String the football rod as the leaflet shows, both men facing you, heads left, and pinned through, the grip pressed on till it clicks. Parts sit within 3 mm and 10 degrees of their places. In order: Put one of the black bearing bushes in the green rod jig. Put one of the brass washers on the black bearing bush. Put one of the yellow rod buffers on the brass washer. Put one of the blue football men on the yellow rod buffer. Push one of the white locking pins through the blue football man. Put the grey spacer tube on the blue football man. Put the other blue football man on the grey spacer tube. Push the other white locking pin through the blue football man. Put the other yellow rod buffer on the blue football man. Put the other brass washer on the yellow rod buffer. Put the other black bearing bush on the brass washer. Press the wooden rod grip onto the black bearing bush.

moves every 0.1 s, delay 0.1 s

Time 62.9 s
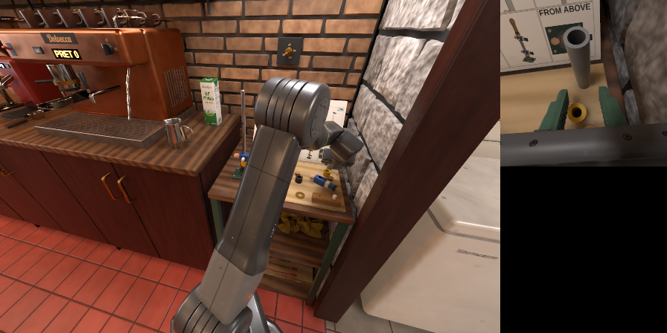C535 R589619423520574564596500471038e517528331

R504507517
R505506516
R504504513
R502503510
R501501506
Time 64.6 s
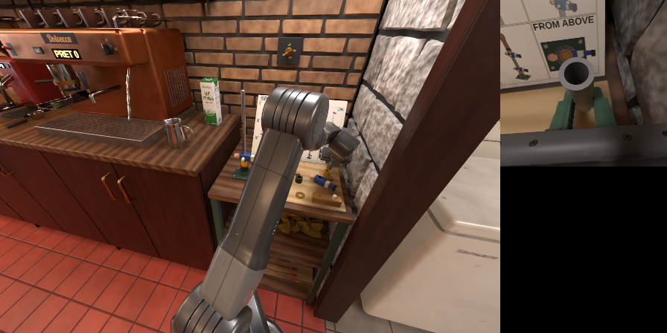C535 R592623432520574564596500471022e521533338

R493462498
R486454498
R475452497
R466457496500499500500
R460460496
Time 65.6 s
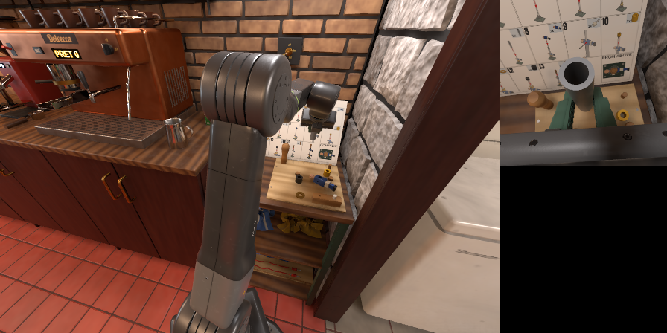C535 R562581429519574564596500471022e499518319

R459461495
R459461496
R460461496
R460460496
R459460496500499500500
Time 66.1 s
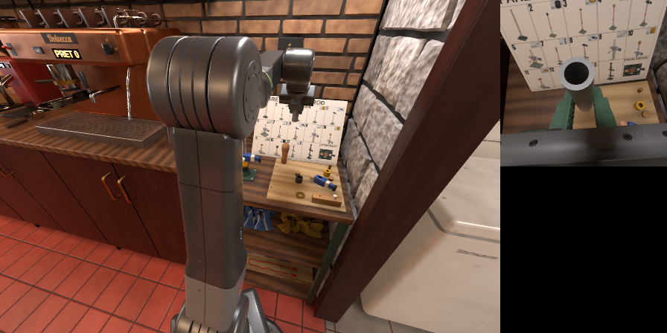C535 R541560427519574564596499472022e489513308

R459461496
R460461496
R460462496501499501500
R459462495
R457464495500499500500
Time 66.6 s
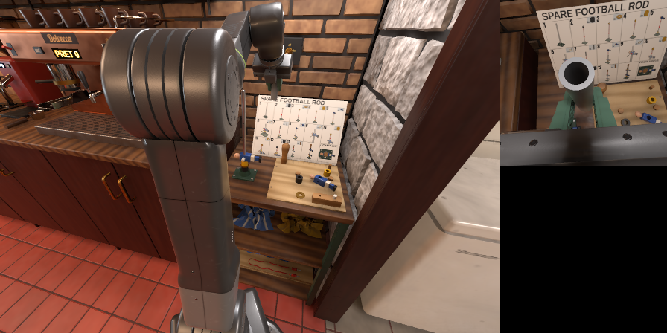C535 R519539425518574565596500473022e484511301

R454473496
R452483496
R460492496
R472498496
R486501498
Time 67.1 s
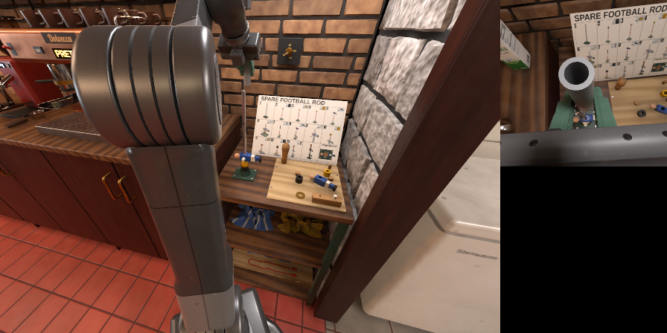C535 R497529423518574564596500473022e481511298

hold
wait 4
R500500499
hold
hold
hold
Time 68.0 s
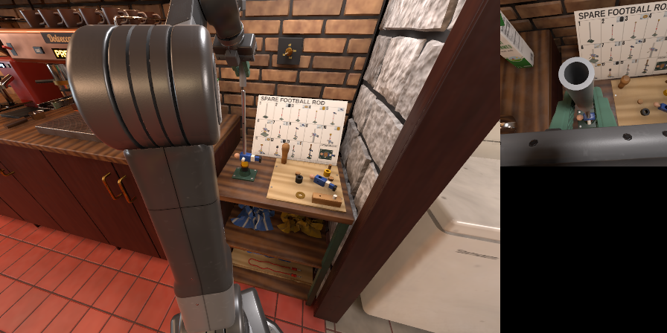C535 R494530423518574564596500474022e480511297

R500505499
R500510499
R500513499
R500515499
R500524499
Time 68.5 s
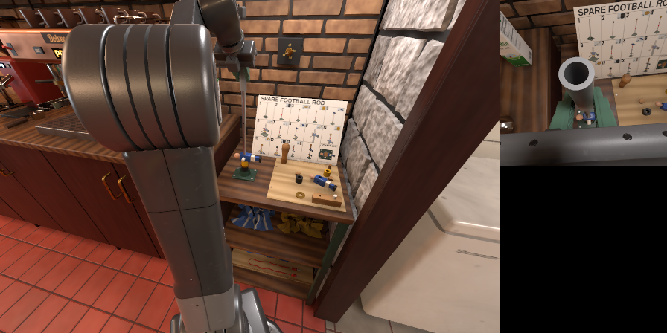C535 R495534423518574564596500474022e480511296

R500534499500499500500
R500542499
R500546499
R500548499
R500549499
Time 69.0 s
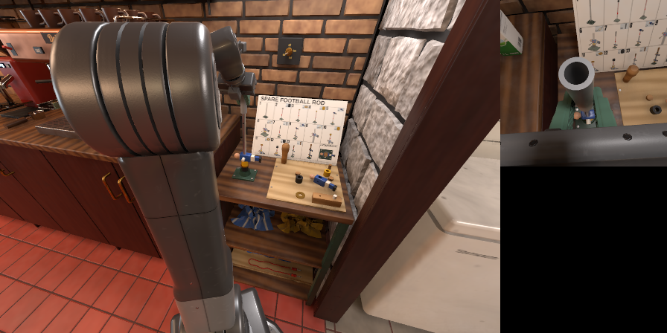C535 R495555423517574565597500474022e481511294

R499549499
R499548499
R500548499
R500547499
R500542499
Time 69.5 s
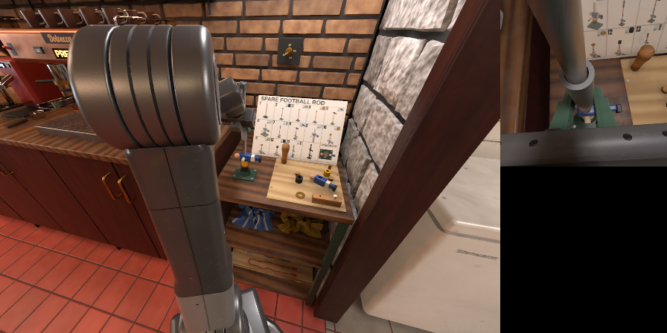C535 R495582423517574565597500474022e480511297

R500535499
R500524499
R500515499
hold
R500501499
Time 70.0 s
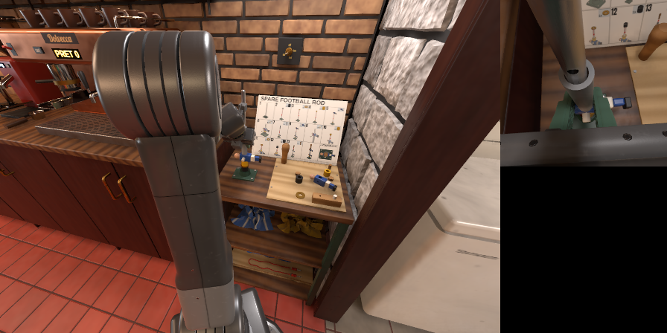C535 R495597423517574565597500474022e480512303

hold
hold
R499500499500500500514
hold
hold
hold
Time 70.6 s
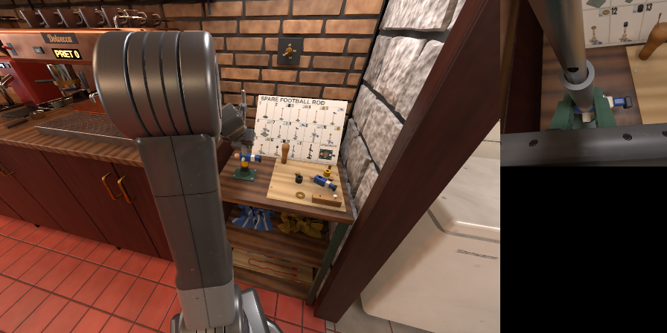C535 R494597423517574565597500474022e480512304

R500500500
hold
hold
R500499499
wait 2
R497498490
R496496479499500500500
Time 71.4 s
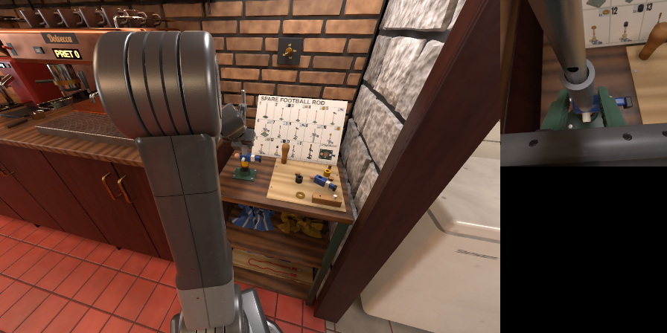C535 R495597423517574565597500474036e480512304

R501497473496497500500
R509502473491494500500
R518507479487492500500
R523510487485490501500
R525512491484489501500
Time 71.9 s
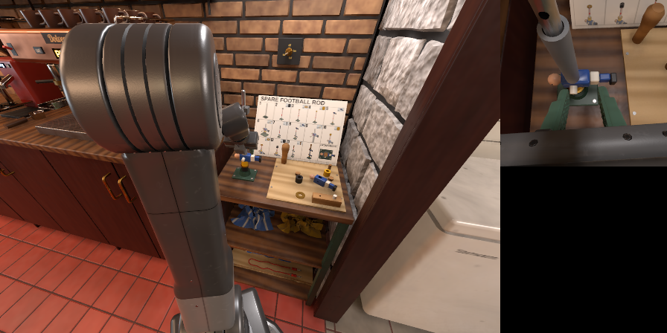C535 R498597411513581557598497482036e481511295

R526512491484489500503
R527512490484489500500
R527511490484489500500
R527511490484489500500
R528511491484489499500
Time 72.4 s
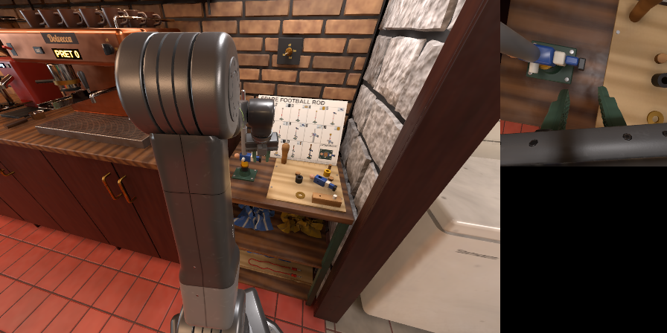C535 R512604406502595532600496504038e485512306

R528510493484489498500
R529510495484489497500
R529510497484489496500
R530509499485489495500
R529508501486490493500
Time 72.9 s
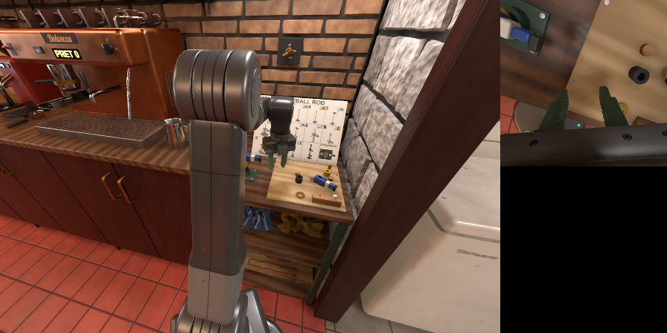C535 R527610403502600503597497526039e491518322

R530507503486490492500
R529507504486489492500
R530507504486489492500
R530507504486489492500
R530507505486489492500
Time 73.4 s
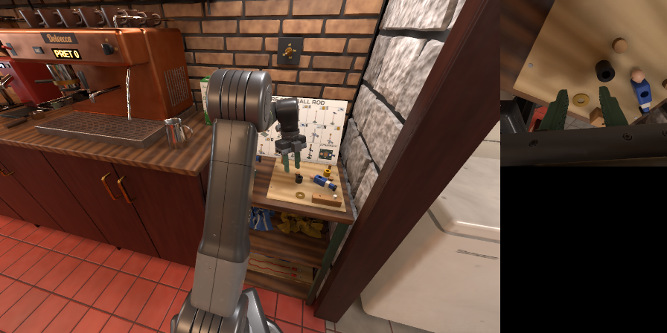C535 R544614405517596479589495546039e497526339

R530506505487489492500
R530506504487489492500
R530505504486489492500
R528505505487490492500
R522504504490492493500
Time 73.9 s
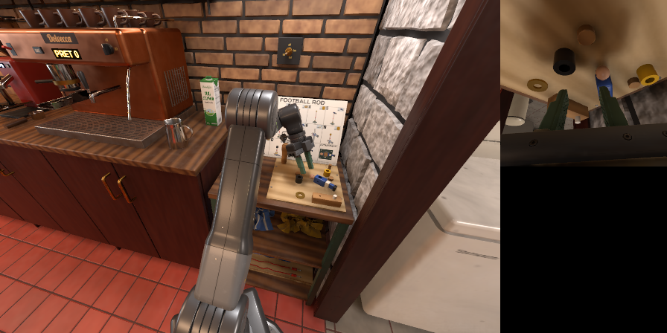C535 R560618408536585460577498564039e502538353

R515502502493494495500
R508500500
R502500500499499499500
R500499499
R499499499
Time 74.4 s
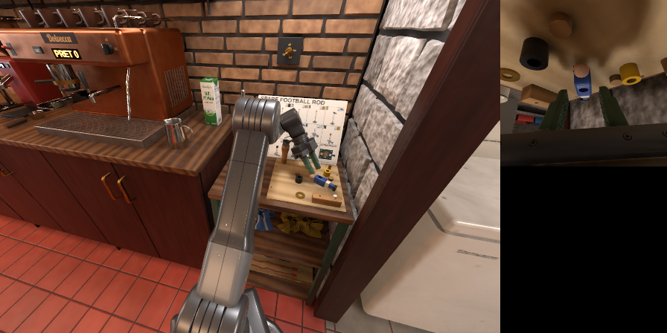C535 R568619410545577455571500571039e504543358

hold
hold
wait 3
R502506495
R505513492
R507516492
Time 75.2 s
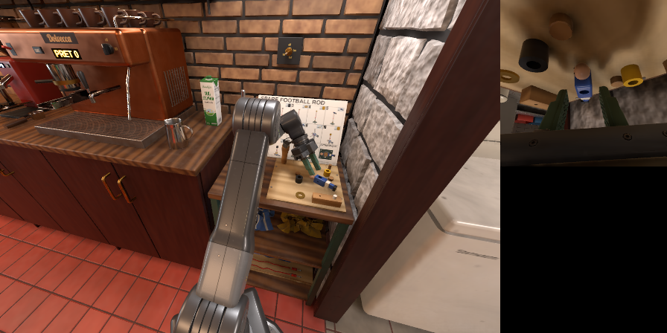C535 R568621409545577455571500571039e504543358

R506516492
R505514493
R504511494
hold
R500501498
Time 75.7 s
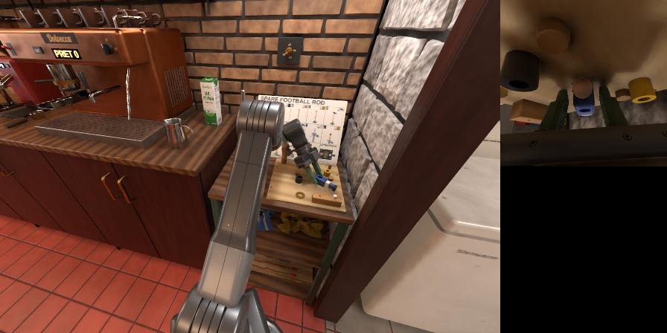C535 R571629405545577454571500571039e506544359

hold
R500499499500500500461
hold
hold
hold
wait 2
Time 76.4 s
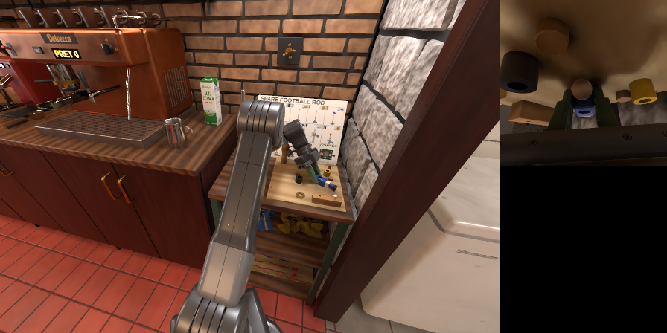C535 R572629405545577454571500571025e507544359

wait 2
R499488499
R498476500501499500500
R493462501502496502500
R488452502502493504500
R482448503503490505500
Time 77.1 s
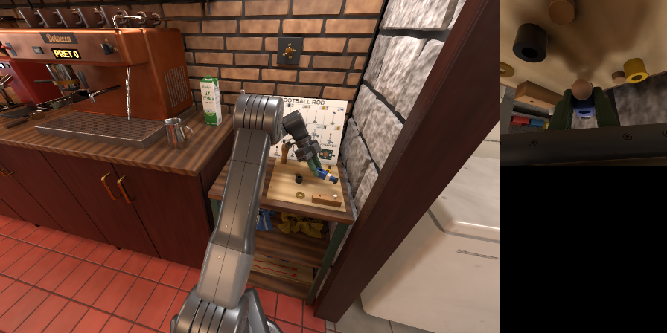C535 R570617406546578458568501574025e505540355

R478449504504488506500
R477449504505487507500
R476449504505486507500
R475450505504486506500
R473451505503486505500
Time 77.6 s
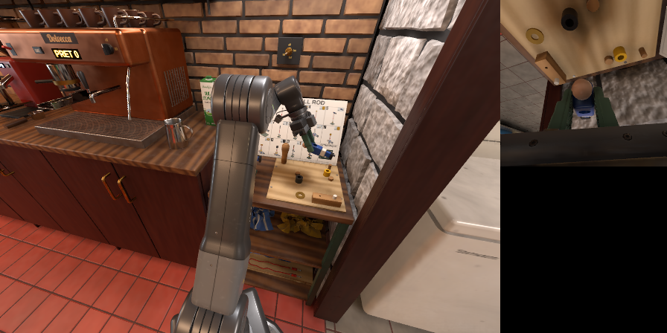C535 R558590409544586475548501588025e497528341

R470453506503486503500
R467454505502487501500
R464456506501487498500
R462459506500486496500
R460461506500486495500
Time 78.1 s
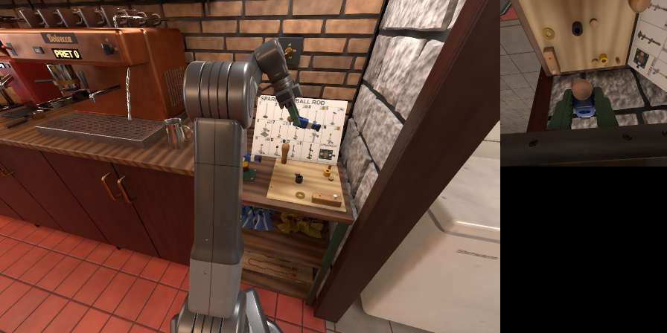C535 R541565413547588490524499597025e489521332

R460461506500486494500
R459463506499486493500
R459463507499487493500
R458463507499487493500
R457466507500486493500
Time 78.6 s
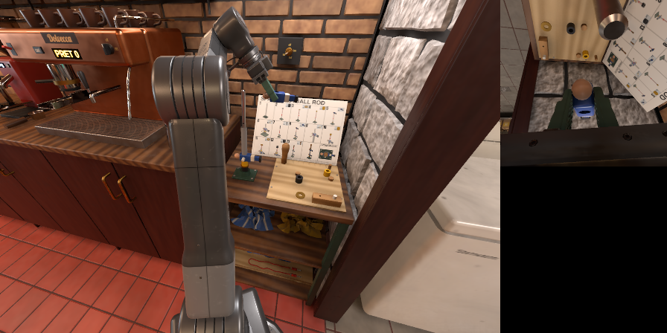C535 R519545417558581502498499600025e480519327

R454474507500486495500
R452483508500486497500
R460493507500489498500
R472499504500492499500
R486501501
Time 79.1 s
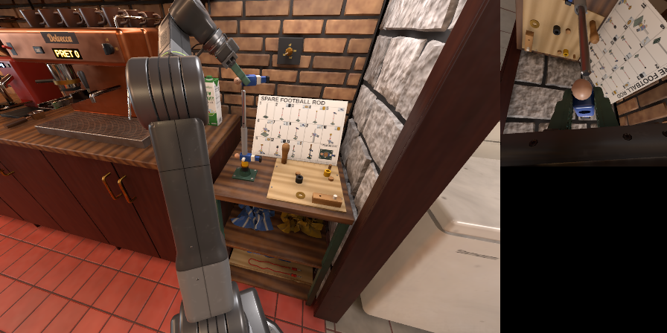C535 R496535421562577516475500597025e471519326

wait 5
R501499499
hold
hold
hold
R501505498
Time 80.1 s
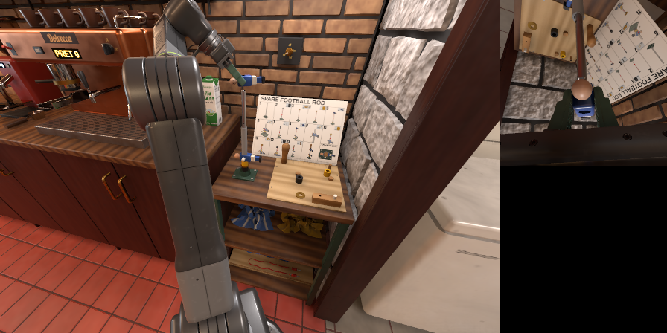C535 R494536422562577517473500596025e470519326

R501510498
R500513499500501500500
R499515499500503500500
R500521499500508500500
R501528499501513500500
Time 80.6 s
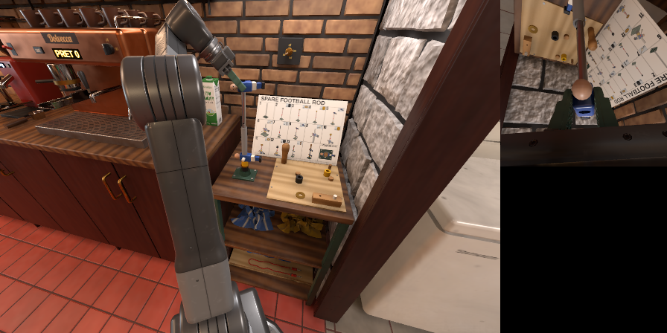C535 R494541421562577516475500597025e470519325

R500532499500516500500
R500534499500517500500
R501535499500518500500
R501534499500518500500
R500531499500516500500
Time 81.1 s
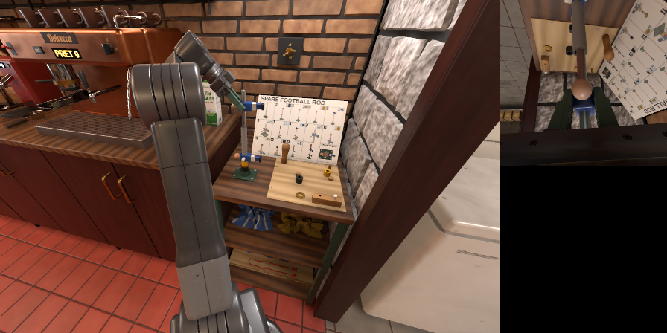C535 R494559422564577498503500600025e469523333

R500528499500514500500
R500520498500509500500
R500514499500504501500
R500506499
R501502499
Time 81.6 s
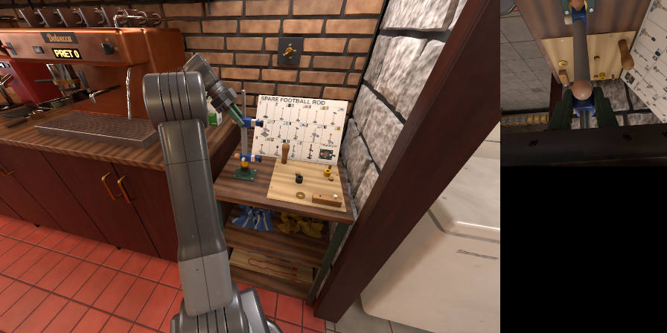C535 R494572421562577485524500597025e468527339

hold
hold
R501500499500500500512
hold
hold
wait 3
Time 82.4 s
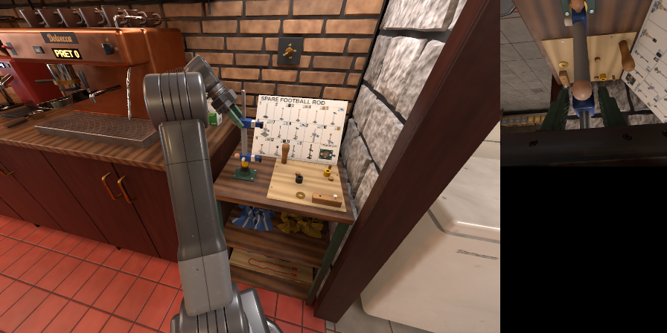C535 R494573421562577484524500597037e468527340

hold
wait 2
R494493500500496500500
R488486502500492500500
R482478502500489500500
R481475499500487500497
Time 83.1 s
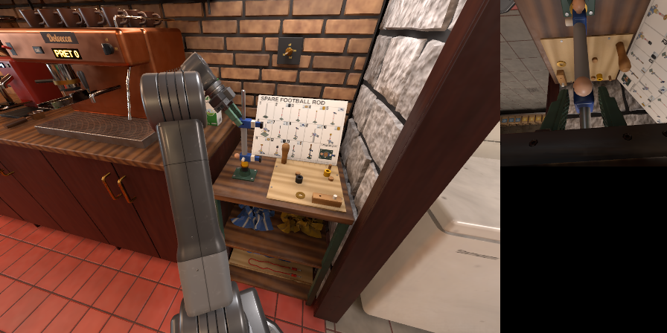C535 R492570422563577488519500598037e467526338

R490479479500492499500
R503486458501499498500
R514492447500504499494
R520498447500507499492
R528508454499508498500
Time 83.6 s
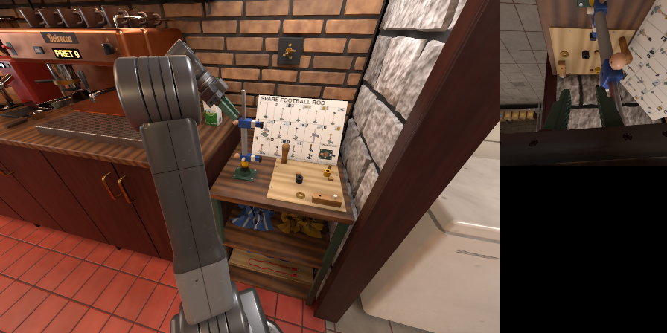C535 R489561408565576494509500600031e469518322

R536516462499508498500
R542523474499507498500
R545527483499507498500
R546529489499507499500
R546530490499506499500
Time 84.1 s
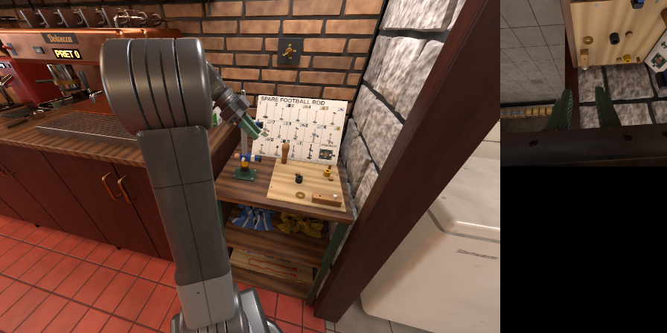C535 R509571391567573484523500597029e476513310

R546530490500506498500
R545530490500506498500
R545529490500506498500
R546529491500506498500
R546530491499506498500
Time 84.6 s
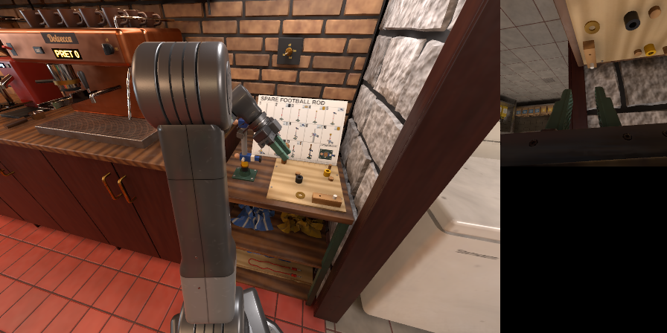C535 R534587385566571476534500594029e482515315

R546530490499506498500
R545530490500506498500
R545530491500506498500
R545529491500505498500
R543528491500505498500
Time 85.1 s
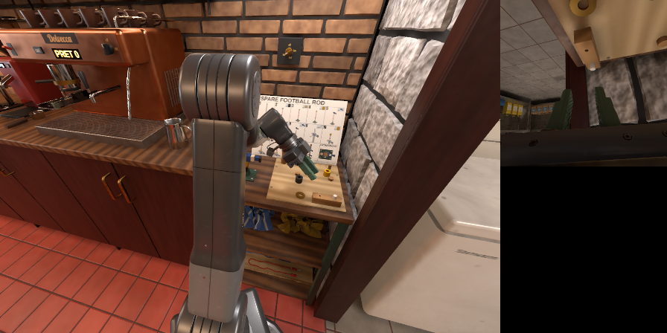C535 R559604380565569467545501589029e492519326

R534522493500504498500
R524515496500503498500
R511507497500502499500
R503502499
hold
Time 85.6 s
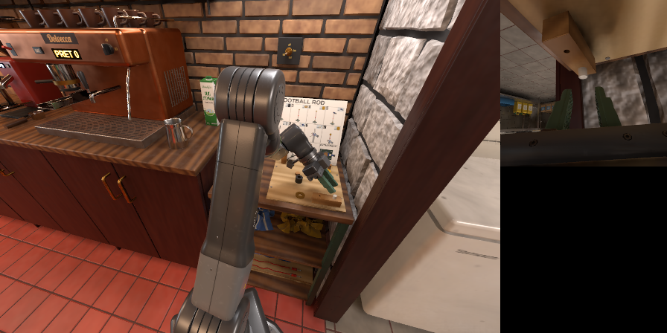C535 R574614377564567462551500586029e500524333

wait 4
R498499500
hold
hold
hold
R502504497
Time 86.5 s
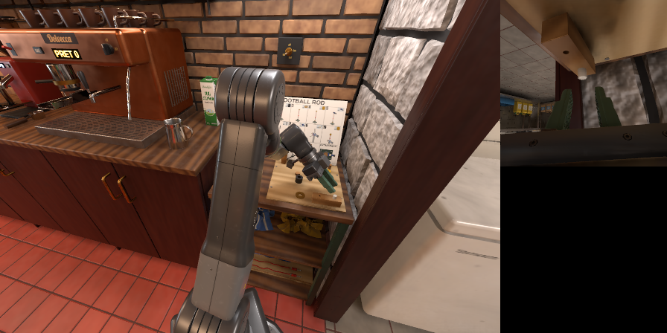C535 R574614378564567462551500586029e501524334

R504510496
R506513495
R506514495
R505512496
R503509497
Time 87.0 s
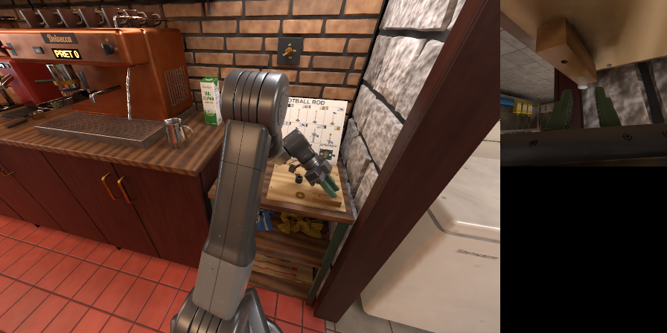C535 R577620376564567462551500586029e503525336

R501504498
R500501498
hold
R499499499500500500471
hold
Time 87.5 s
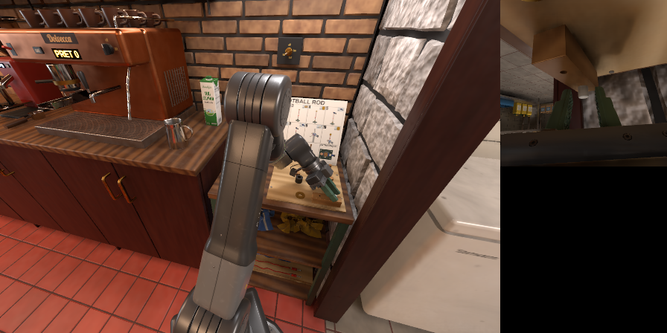C535 R578622375564567462551500586029e504526337

hold
hold
hold
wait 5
R500491499
R500481499
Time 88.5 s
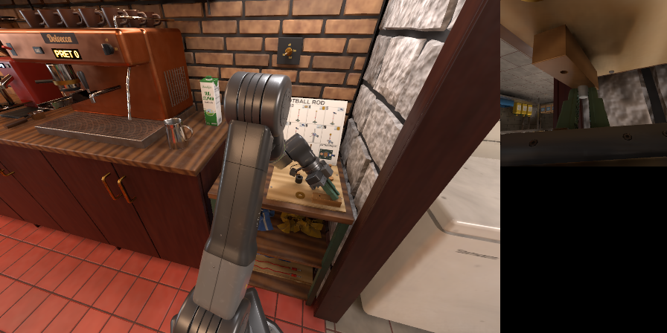C535 R578622375564567462551500586011e504526337

R497475500501500500500
R493475501503501500500
R482478504509502500500
R471482508514504500500
R463484510517505501500
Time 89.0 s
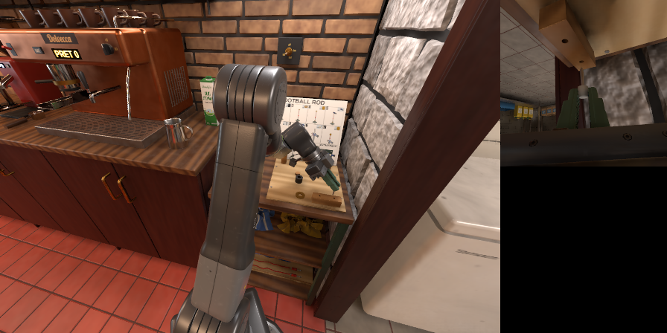C535 R574611376563569466552495585011e499522329

R462485511518505501500
R461484510519505501500
R461484510519505501500
R462483510519505501500
R462483511519505501500
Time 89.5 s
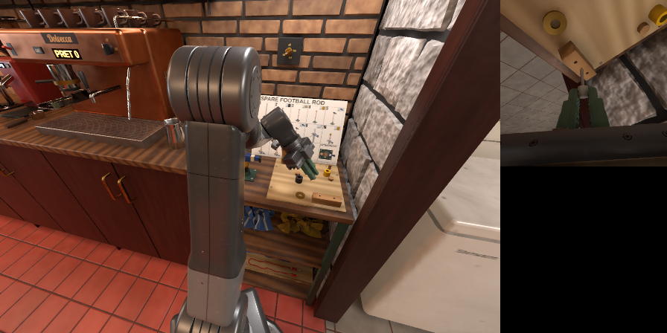C535 R554603382560578485560468573011e489515316

R462483511519504501500
R462483511518504501500
R462483511518505501500
R462483511519505501500
R462483511519505501500
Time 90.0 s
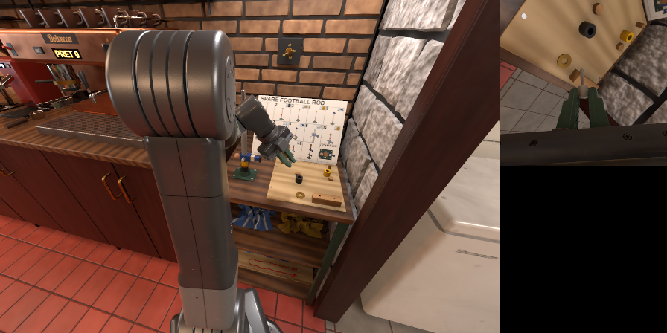C535 R534594389559580508566446553011e483512302

R462482511519505501500
R462482511518504501500
R463482511518504501500
R463482511519505501500
R463481511519505501500
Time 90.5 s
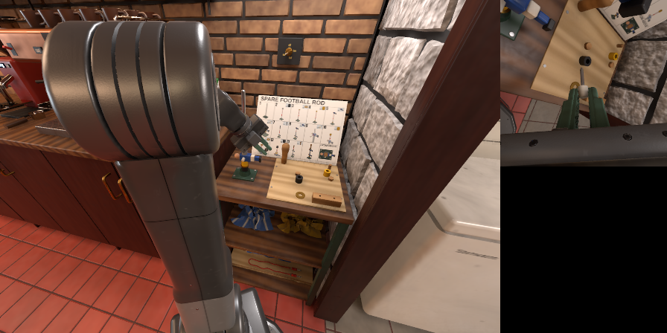C535 R513584395560574530570433525011e481510292

R463481511519504501500
R464482511518504500500
R469484512517504499500
R477487514515504499500
R489492515512504498500
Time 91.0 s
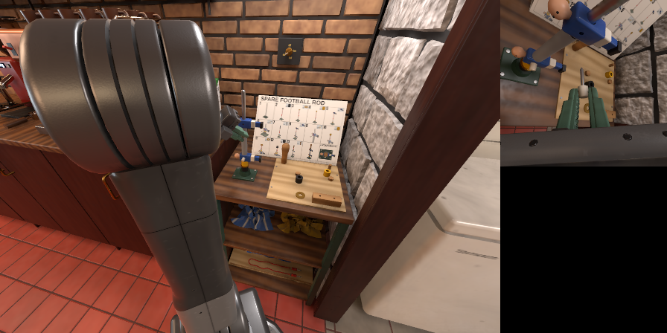C535 R494574401563561548571430495011e480510290

R498496515508503497500
R502498509504502498500
hold
hold
hold
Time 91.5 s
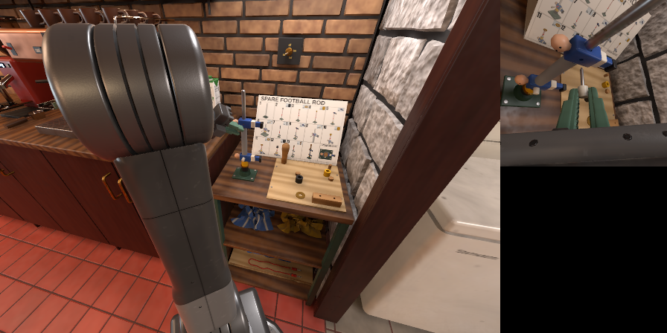C535 R492572407567553552569429482011e478511295

hold
R500500500
hold
R501500500
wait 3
R501500504
R502500508
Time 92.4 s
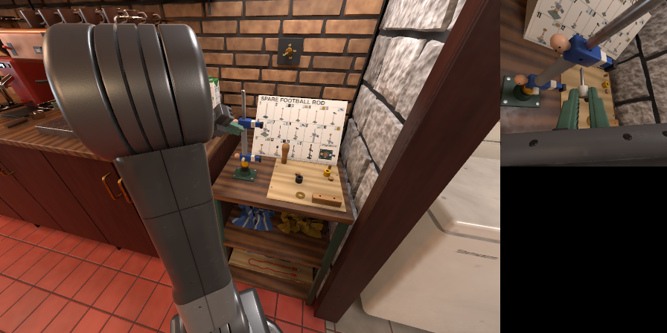C535 R492572407567553552569429483011e478511295

R503500509
R502500507
R502499506
R502499506
R502500508
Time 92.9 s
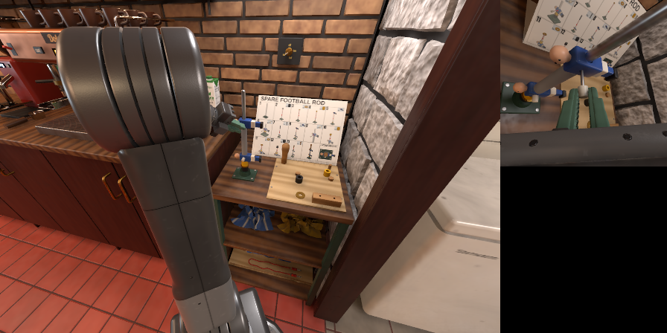C535 R493572411567553552569429483011e477511299

R502500510
R503500511
R503500510
hold
hold
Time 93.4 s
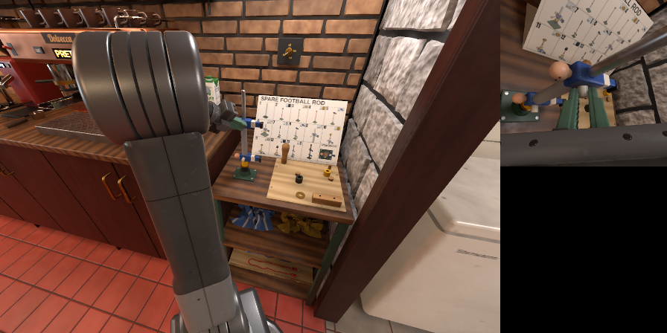C535 R494572416567553552569429483011e476512303

R500500500
R500500500500499500500
hold
hold
R500500500500500500514
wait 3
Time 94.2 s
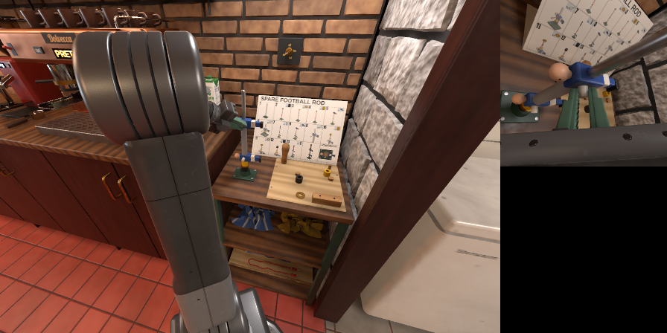C535 R494572417567552552568429483011e476512303

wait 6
R500499499
hold
R500499499
hold
hold
R494495492
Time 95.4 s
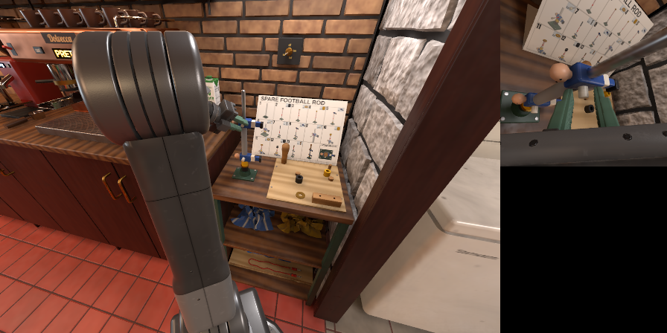C535 R494572416567552552568429483025e476512303

R491493485501500501503
R504499484501501504500
R522510487502501507504
R537519493502501510500
R545523498502501511506
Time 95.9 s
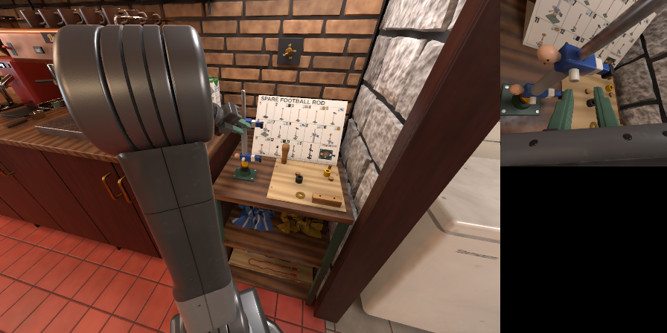C535 R498574411564556553573435481029e478511297

R547525502503501511500
R547525502503501511500
R547525502503501511500
R547525502503501511504
R547526502502501511500
